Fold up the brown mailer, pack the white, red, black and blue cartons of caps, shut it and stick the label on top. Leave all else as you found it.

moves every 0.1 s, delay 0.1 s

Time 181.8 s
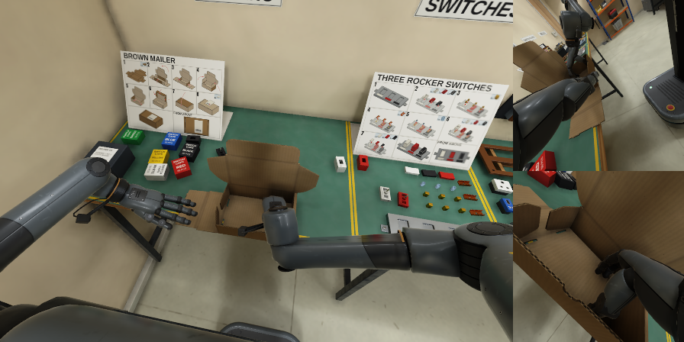C551 R514667336504600501499499600067t517504624i527587624m506590624r484588621e594590281 L433660329511599500401511505027t558397574i533359599m506347602r478356597e386587254 E510552

Rm500495500 L486540469500494495500
Rt499500500m500498500 L493545476500494491500
Ri500497501 L499549484500495489500
Rm500503500 L503543498500497490500
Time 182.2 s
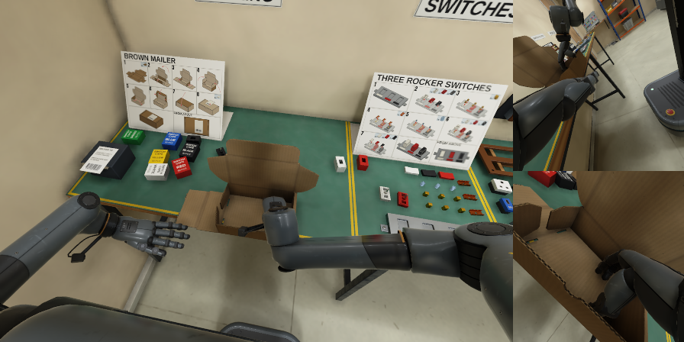C551 R515667336504600501500499600064t517506624i527588625m506584624r484588621e594590281 L428678317521598501402521495027t558397574i533359599m506347602r478356597e389592243 E510552

Rm500504500 L505534510500498492500
Ri500497500 L506521521500499495500
L505510526
Rt499499500 L503503519
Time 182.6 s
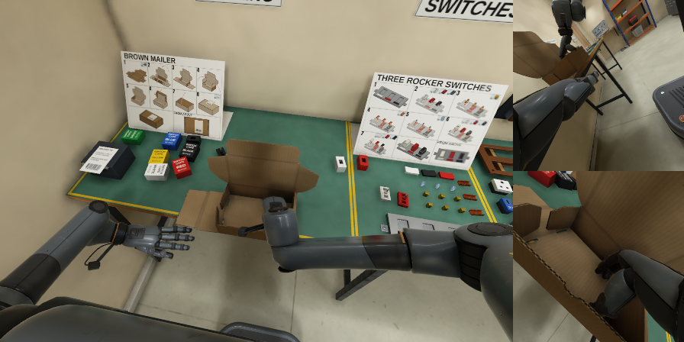C551 R515667336504600502500498600066t517506624i527588625m506588624r484588621e594590281 L430690322532595502405532493027t558397574i533359599m506347602r478356597e398602250 E510552

Rm500501500
L500500502
L500500502
Rt500499500 L500499502
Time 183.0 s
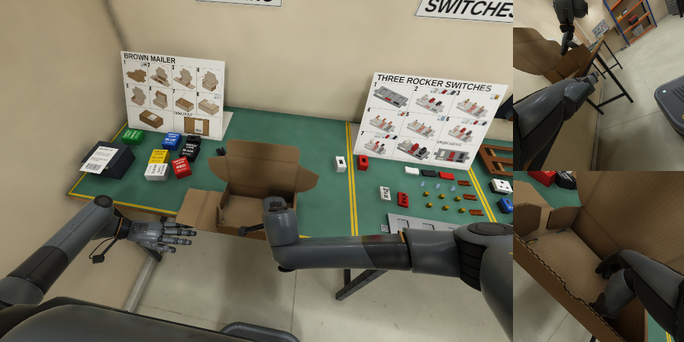C551 R515667336504600501500499600066t517506624i527588624m506588624r484588621e594590281 L431690325531595502405531493027t558397574i533359599m506347602r478356597e399603254 E510552

L501492502
Rm500502501 L501483502
Rt500498500i500498501 L501477502
L503476502500501500500
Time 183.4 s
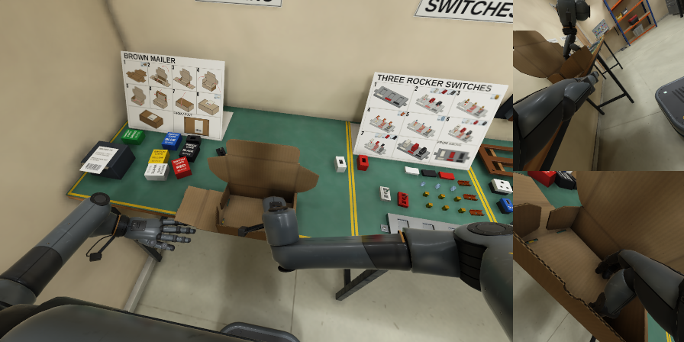C551 R515667336504600501500499600066t517506624i527588624m506588624r484588621e594590281 L431685325531595502405531493027t558397574i533359599m506347602r478356597e397602252 E510552

L504475503500502501500
Rt500499499 L506473505500503501500e488487497
L509472506499504502500
L513472506499505503500
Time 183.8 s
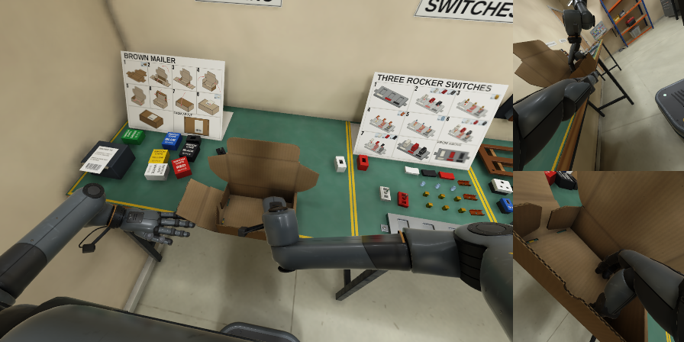C551 R515667336504600502500498600068t517504623i527588625m506588625r484588621e594590281 L434672326528596501404528497027t558397574i533359599m506347602r478358599e392595250 E510552

Rt500501500 L517474506500505503500r500497497
L520478505500505503500
L522481504500504503500r500497496
L522484503500504503500r500498498
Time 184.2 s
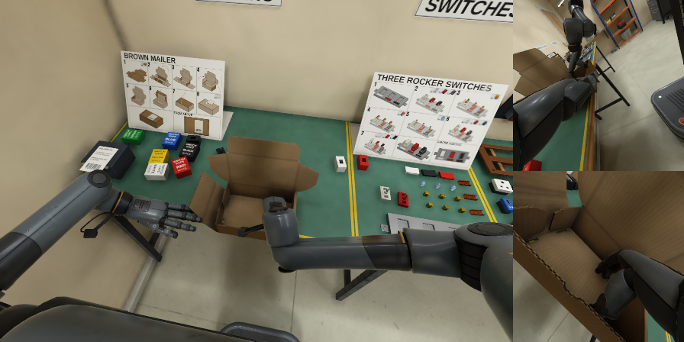C551 R515667336504600502500498600067t517505623i527589625m506589625r484588621e594590281 L440662327523597499403523504027t558397574i533359599m506347602r478357599e389592251 E510552

L521487503500503502500r500497496
L519491503500502502500
L512495502m500499498r500501501
Rt500500501i500497500 L504499502499500500500r500497496
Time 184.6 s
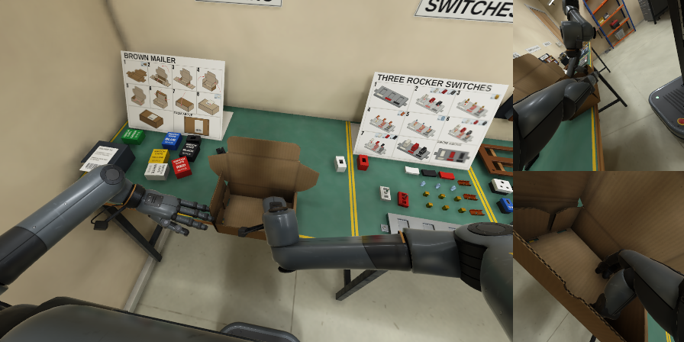C551 R515667336504600502500498600067t517505623i527589625m506589625r484588621e594590281 L448657326519598499402519509027t558397574i533359599m506349603r478357599e389591253 E510552

L501501503r500496494
Rm500501500 Lr500496494
Lm500498497r500497494
Rm500502500 L499500503r500497494
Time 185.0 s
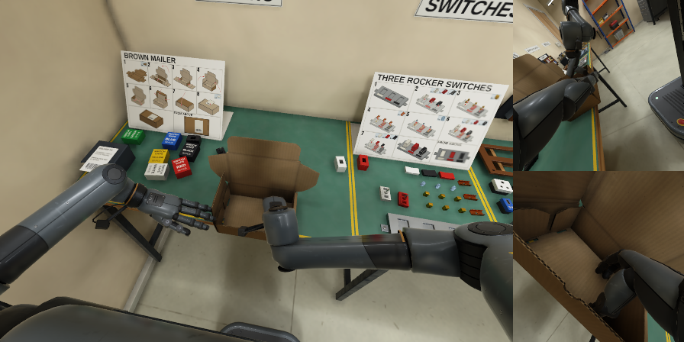C551 R515667336504600501500499600067t517505624i527588624m506588624r484588621e594590281 L449657326519598498402519509027t558397574i533359599m506348602r478357599e389591254 E510552

L490498504500499499500r500497493
L478495507500499498500m500497497
L470490512499500497500m500497497r500499496
Rt500500499 L467486517499500497500r500496493
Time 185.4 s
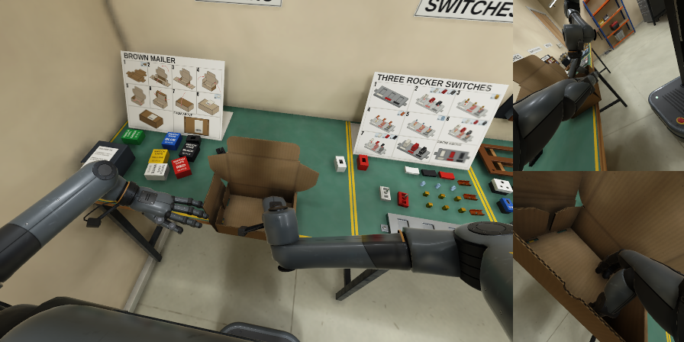C551 R514667336504600501500499600067t517505624i527589624m506589624r484588621e594590281 L443655328521598498403521509028t558397574i533359599m506347600r478355594e388590253 E510552

Ri500496501 L471486526499500497500m500499499r500499499
Rm500501501 L477488534499501497500m500500501
Rm500500501 L484493541499502496500r500502505
Ri499492501m500499501 L491498543499502496500r500502505
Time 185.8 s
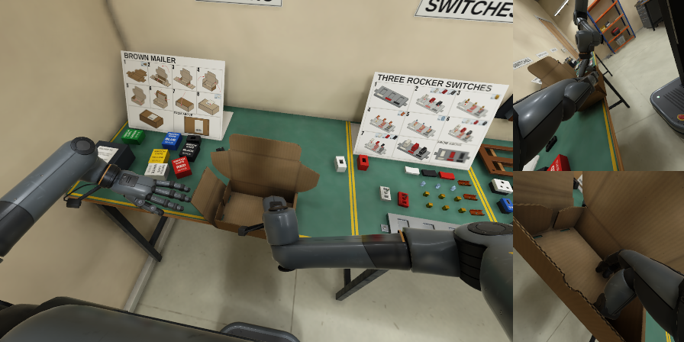C551 R515667336504600502500498600069t517505623i528591625m506590624r484588621e594590281 L431649341526597497404526512028t558397574i533359599m506346600r478353592e390590265 E510552

L497500530499501498500m500501501r500501503
Ri499492501m500499501 Lm500501501r500502503
Ri499492501m500499501
Rt499501501i499491501 L500501500r500501501
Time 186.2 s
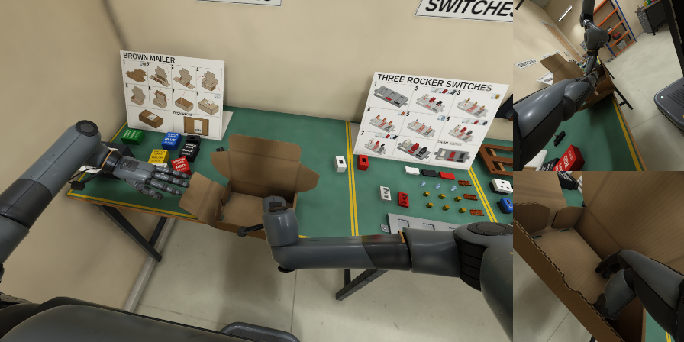C551 R514667336504600502500498600069t517505623i528591625m506589625r484588621e594590281 L430649348528596496405528513028t558397574i533359599m506347601r478355596e393591272 E510552

hold
Ri499490500
R504513496 L500502502
Ri499490500m500499500 L500502502
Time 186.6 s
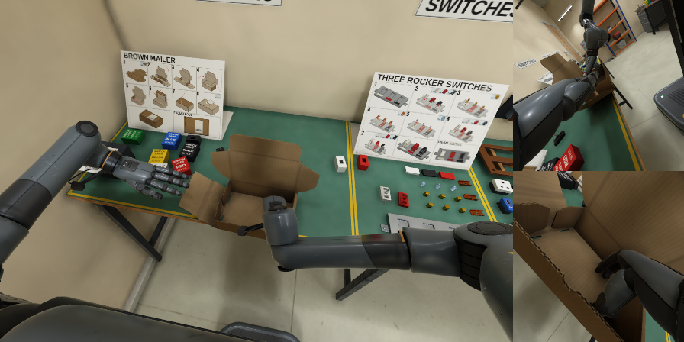C551 R515667336504600502500498600068t517505624i528590625m506589625r484588621e594590281 L430649348528596496405528513028t558397574i533359599m506347601r478356597e393591272 E510552

hold
Rm500499500
Ri499489500
hold
Lt502501501i500501500
Ri499488500 Lt517516510i499508508m500506505r500502502
Lt522544528i498519517m500519515r501510509
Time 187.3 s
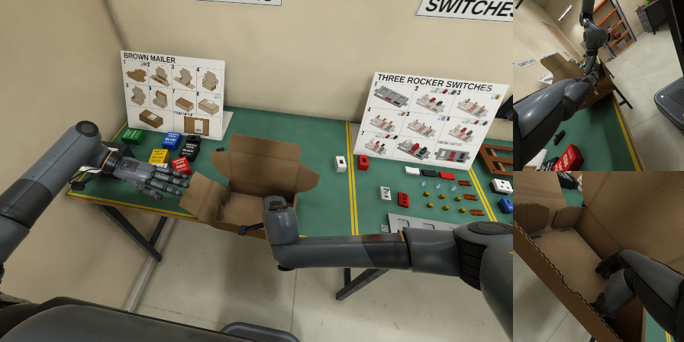C551 R515667337504600501500499600068t517504624i527590625m506589624r484588621e594590281 L430650348528596496405528513028t558397574i533359599m506347601r478356597e393591272 E510552

Rm500499501 Lt503573543i497527519m500530518r502520516
Lt461589541i498519512m500530515r503525518
Rt499502499i499487500 Lt445573523i498514507m500523509r503525514
Lt457544505m500516504r502518508
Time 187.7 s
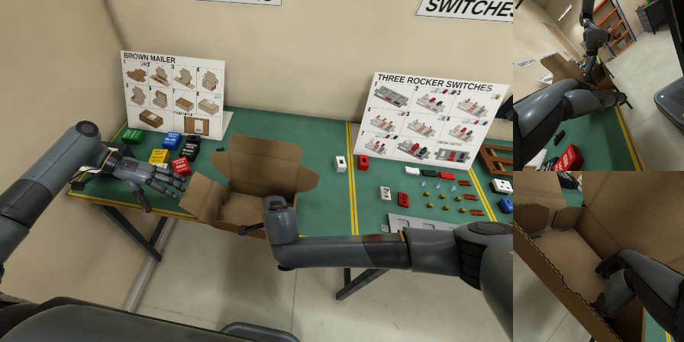C551 R515667337504600501500499600068t517504624i527589624m506589624r484588621e594590281 L430650348528596496405528513069t567467618i530387621m506377620r480375613e393591272 E510552

Lt475521497
Rt500501500 Lt488509497
hold
Lm500501500
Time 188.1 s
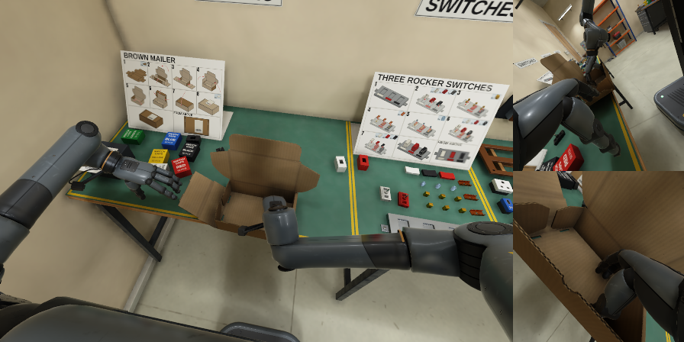C551 R515667337504600502500498600066t516506623i527589624m506588624r484588621e594590281 L430650348528596496405528513096t520511623i529393623m506392624r482392621e393591272 E510552

Lt499501500
Rt501500501
Ri499487501
L501501502t500496501i500504501m500504500r500505500
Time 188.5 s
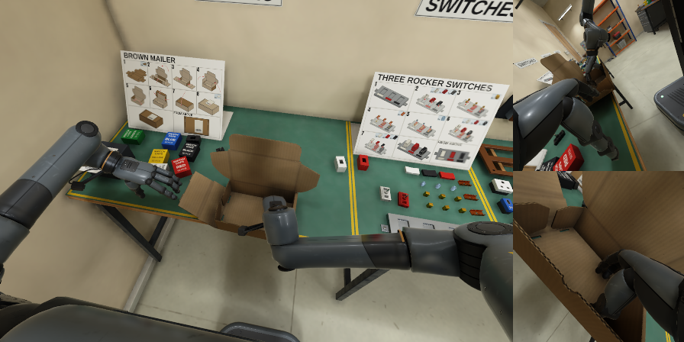C551 R515667337504600502500498600066t516506623i527589624m506588625r484588621e594590281 L430650348528596496405528513096t517513622i529393623m506393624r482393621e393591272 E510552

L501501505500501498500t500491502i499509502m500510501r501511500
Rt501499500i499488500 L502501507499501496500t500486502i499512501m500513500r501513500
L502501508499501496500t499488501i499513500m500512500r501513500
L502501509499502496500i499510500m500511500r501513500
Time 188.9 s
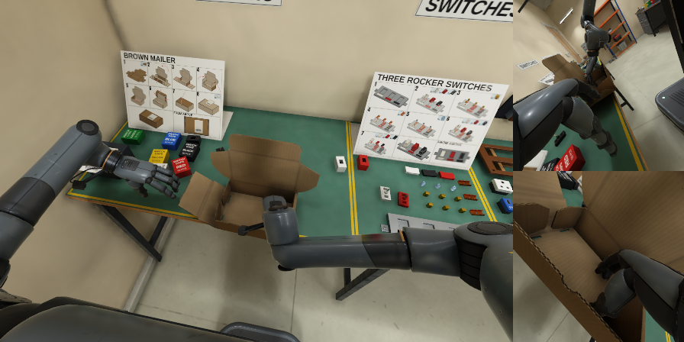C551 R515667337504600502500498600065t516506624i527588625m506588625r484588621e594590281 L431650350530595495406531514087t517506623i528403625m506402625r483403621e394591274 E510552

L503501508499502496500t500496500i499511500m500512500r501513500
Rm500501500 L503501508499501496500i499512500m500512500r501511500
L502501508500501496500t500497498i500505500m500505500r500505500
L502501508500502496500t500492499i500504500m500505500r500503500
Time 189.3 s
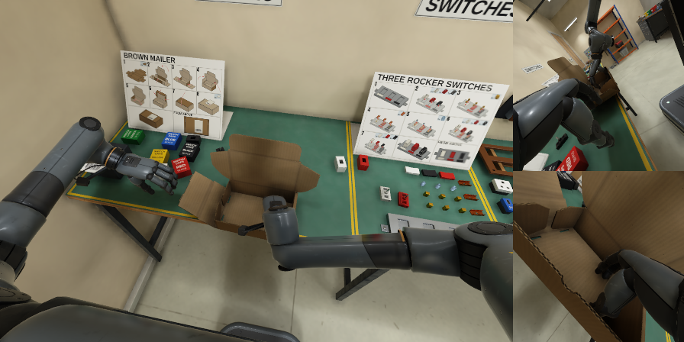C551 R515667337504600502500498600065t516506624i527588625m506588625r484588621e594590281 L432650353536593493408537515062t517496624i527418625m506417625r484419621e398592279 E510552

Rt502498500 L503501508499501496500t500489500i500502500
Ri499489500 L503501508499501496500t500497500i500504499
Rt502498499i499489499 L502503507499501496500t500499500i500501500
Rm500501500 L502505506499501497500t500497500
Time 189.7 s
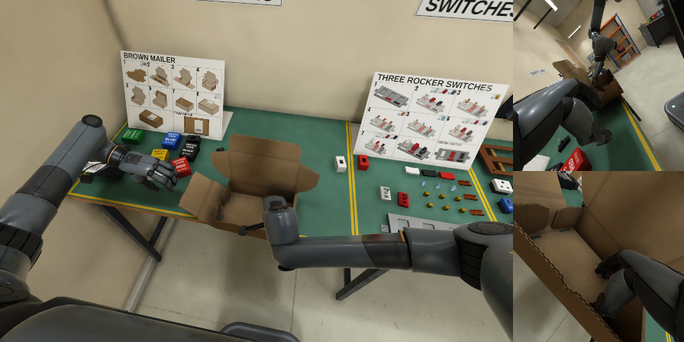C551 R515667337504600502500498600066t517505624i527588625m506588625r484588621e594590281 L433650356542591492411543517049t517488624i526422625m506422625r485422621e401593285 E510552

L503509504500501498500t500491500i500504500m500502500
L503512502t500499500i500500499m500500499
L502515501t500499500i500499500m500499500
Rt500500501 L503515501m500499500
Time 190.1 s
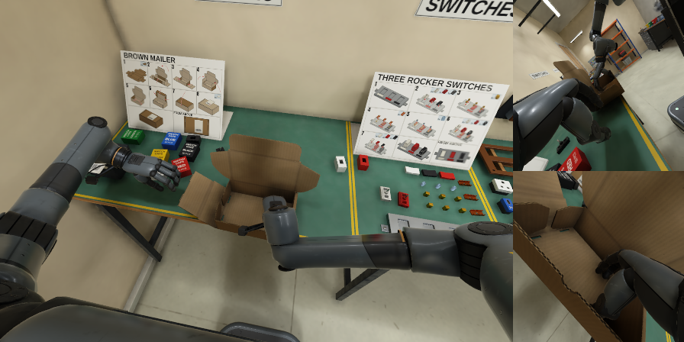C551 R515667337504600502500498600067t518504623i527588624m506588624r484588621e594590281 L434653357545589491413546518043t517483624i526425624m506423624r485422621e405593289 E510552

Ri499489501 L504516500
Rm500501501 L505514499
Rt499500500 L509509499
L513504498
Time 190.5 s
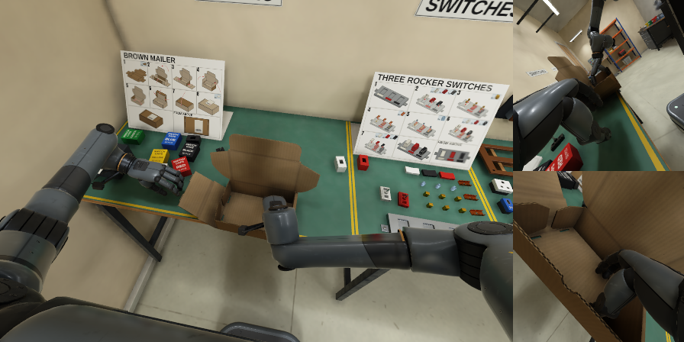C551 R515667337504600501500499600067t518505624i527588625m506588624r484588621e594590281 L435659357545589491413546518046t517484624i526422625m506422624r485422621e408595290 E510552

Rt499500500m500501500 L516498498e495502491
L517492497
L517487497
Rt499500500 L518484497
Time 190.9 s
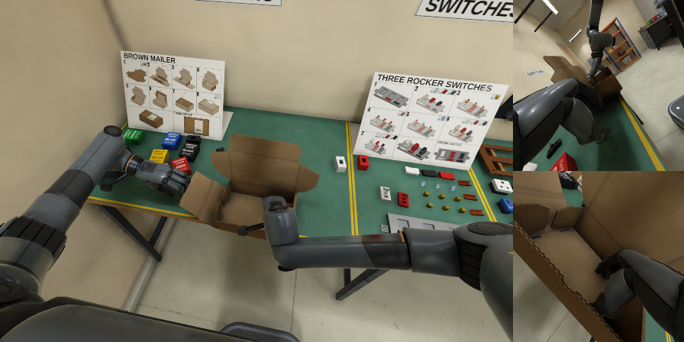C551 R515667337504600502500498600067t517505624i527588625m506589625r484588621e594590281 L441659355544589491413545518046t517484624i526422625m506422624r485422621e407596287 E510552

Rm500501500 L519483498
L520483497
L521485497
L522487496
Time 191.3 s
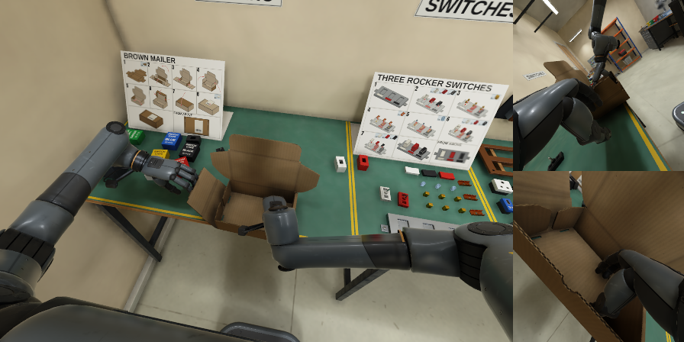C551 R515667337504600501500499600067t517505624i527588625m506589624r484588621e594590281 L450652353544589491413545518046t517484624i526422625m506422624r485422621e404597282 E510552

L523490496
Rt498500499 L520494497m500499500
L512498499
hold
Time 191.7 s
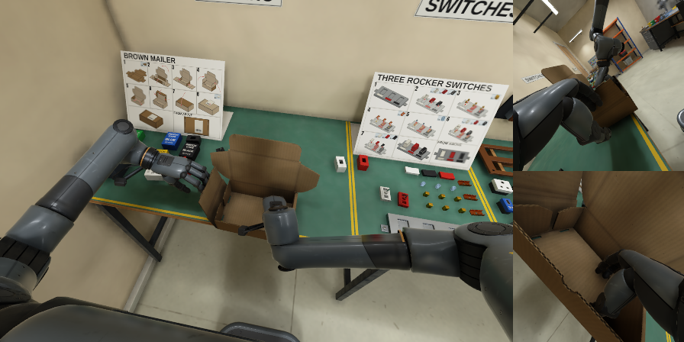C551 R515667337504600502500498600067t516505623i527589625m506589624r484588621e594590281 L459647351545589491413546518046t517484624i526422625m506422624r485422621e403598279 E510552

Rt500500501
Rt501500500
Rt501500500i499488500 L503500501
Rt502500500 L511499499
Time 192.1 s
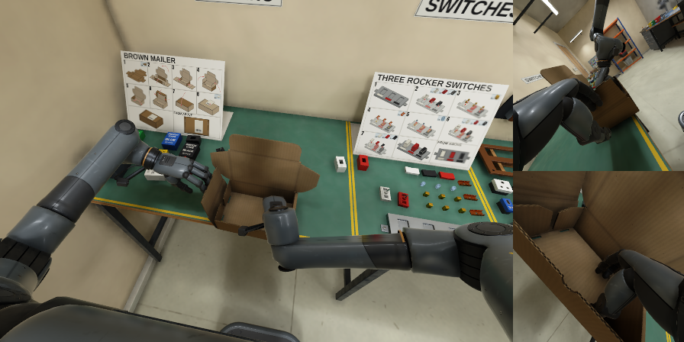C551 R515667337504600502500498600067t516505623i527588625m506589624r484588621e594590281 L460647351545589491413546518046t517484624i526422625m506422624r485422621e403598279 E510552

Rm500500501 L518498496
L520498496
Rt501500501 L520499496e500502498
L520501497m500499501e501502499
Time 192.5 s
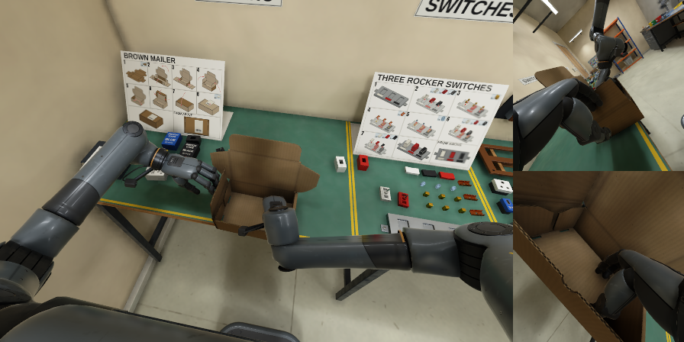C551 R515667337504600502500498600067t517505623i527588625m506589625r484588621e594590281 L467646349545589491413546518046t517484624i526422625m506422624r485422621e404600278 E510552

L519502497
Rt501500500 L518505498
Ri499489500 L516508497
L514511498
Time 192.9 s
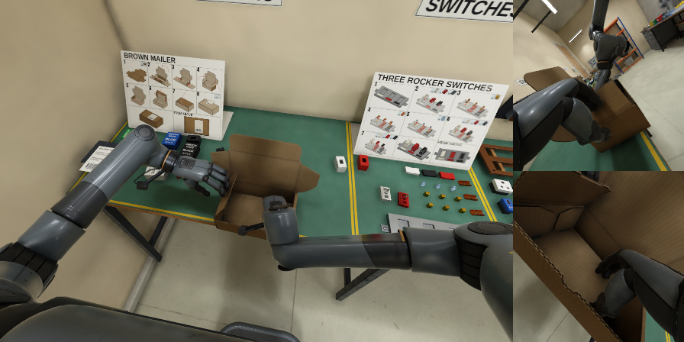C551 R515667337504600501500499600067t517505624i527588625m506589625r484588621e594590281 L475647347545589491413546518045t517484624i526424625m506422625r485422621e406601278 E510552

L512513498500499501500i500498500m500500499
L511514499500500503500
L509514500501500507500i500497500
Rt502500500 L507511501502500511500
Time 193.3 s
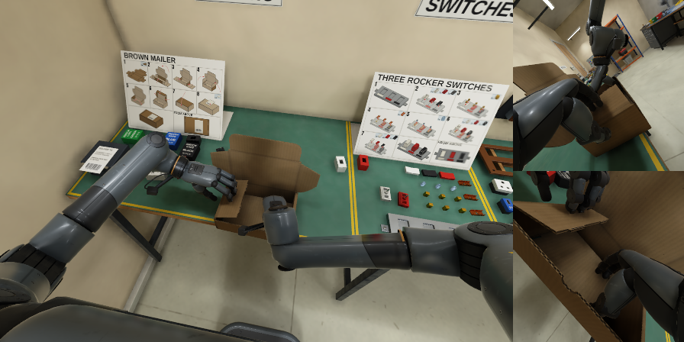C551 R515667337504600502500498600067t517505624i527588625m506589625r484588621e594590281 L479652346541591491411542518046t517484624i526423624m506422624r485422621e407603278 E510552

L505509501503500514500
L505509501503500516500
L505509502503500516500i500501500m500500501
Rt501500500 L504511502503500516500
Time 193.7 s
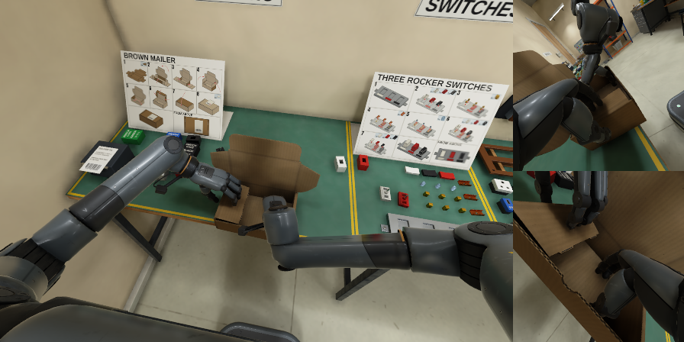C551 R515667337504600502499498600067t517505624i527588625m506589625r484588621e594590281 L481656346520598496404520520046t517484624i526421624m506422624r485422621e407601281 E510552

Rm500499500 L503513501503500515500m500500501
L501514501502500513500
L499515501501500510500
L497513502501500507500
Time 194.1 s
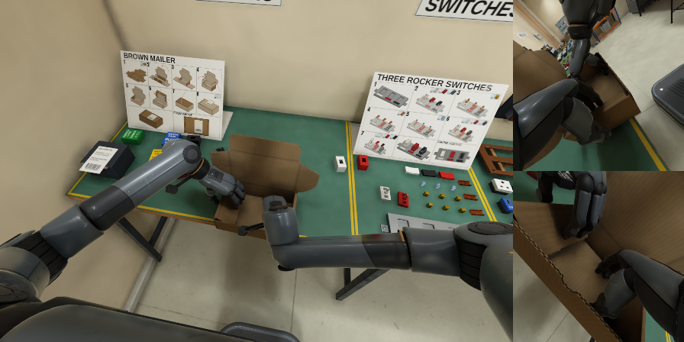C551 R515667337504600502499498600067t517505624i527588625m506589625r484588621e594590281 L480661346503600499402503520046t517484624i526422625m506421625r485422621e407600283 E510552

Ri499490501 L496511502501500505500m500502500
L497507502
hold
hold
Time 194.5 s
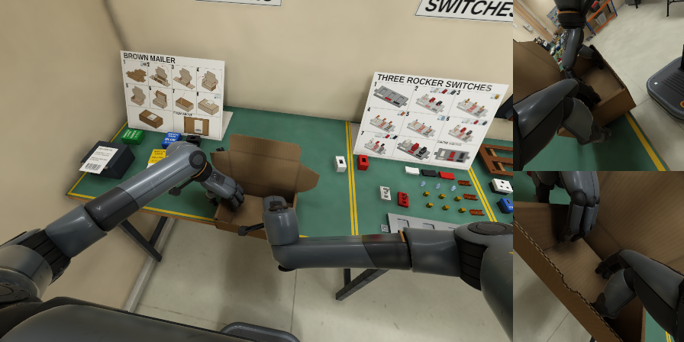C551 R515667337504600502499498600067t517505624i527589625m506588625r484588621e594590281 L479664347497600501402497520046t517484624i526422624m506421625r485422621e408600284 E510552

Ri499489500
Lt500496500r500504500
Rm500501500 L499502501t500490500r501509500
Rt500499500 L498502501t500488500m500501500
Ri499489500 L497502501500500501500t500489500i500499500r500498500
L497502501t500489500
